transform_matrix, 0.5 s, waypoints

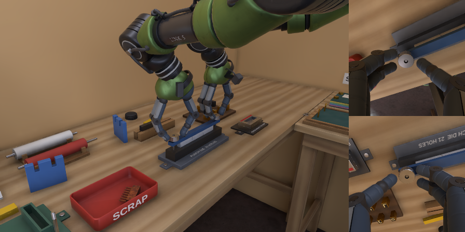R 523 -97 85, 0 2 -100, 19 98 2, 29, tips 0 -24 145, 12 22 146, -12 23 147. L 522 87 85, 0 1 -100, -50 -87 -1, 29, tips 0 24 145, 12 -22 146, -12 -23 147. Base. Camera 121 535 368, 62 -69 -37, -75 -67 0
right matrix: -0.982 0.187 0.002 0.523 0.187 0.982 0.016 -0.097 0.001 0.016 -1.000 0.085; gripper: 0.029; thumb: 0.000 -0.024 0.145; index: 0.012 0.022 0.146; middle: -0.012 0.023 0.147
left matrix: 0.867 -0.499 -0.001 0.522 -0.499 -0.867 0.011 0.087 -0.006 -0.009 -1.000 0.085; gripper: 0.029; thumb: 0.000 0.024 0.145; index: 0.012 -0.022 0.146; middle: -0.012 -0.023 0.147
base: 0.000 0.000 0.000

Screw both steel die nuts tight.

right matrix: -0.434 -0.901 -0.003 0.524 -0.901 0.434 0.002 -0.096 -0.001 0.004 -1.000 0.084; middle: -0.012 0.022 0.147
left matrix: 0.775 0.631 -0.004 0.522 0.631 -0.775 0.002 0.086 -0.002 -0.005 -1.000 0.083; thumb: 0.000 0.023 0.145; middle: -0.012 -0.022 0.146
